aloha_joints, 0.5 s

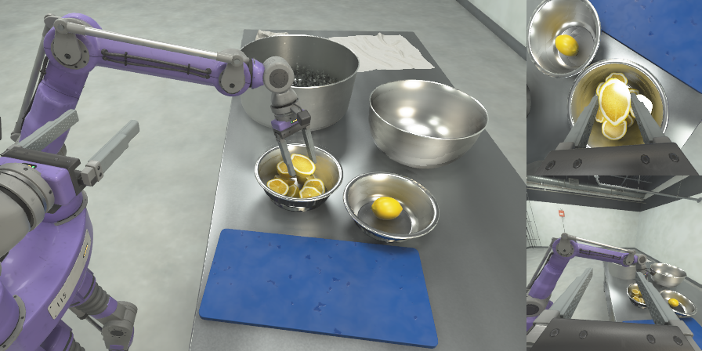R joints 33 -14 88 87 111 87, 331 -123 1355, 20 98 -7, 98 -20 -3, 80. L joints 6 29 99 13 70 115, 643 193 1031, 29 -18 -94, -81 -56 -15, 56. Torso joints 331. Camera 559 -545 1639, -1 75 -66, 100 2 1
[0.101, 0.509, 1.731, 0.226, 1.224, 2.002, 0.69, 0.568, -0.248, 1.532, 1.513, 1.932, 1.516, 1.00, 0.331]

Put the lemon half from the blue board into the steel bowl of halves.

[0.139, 0.555, 1.876, 0.209, 1.213, 2.050, 0.62, 0.568, -0.248, 1.532, 1.513, 1.932, 1.516, 1.00, 0.331]
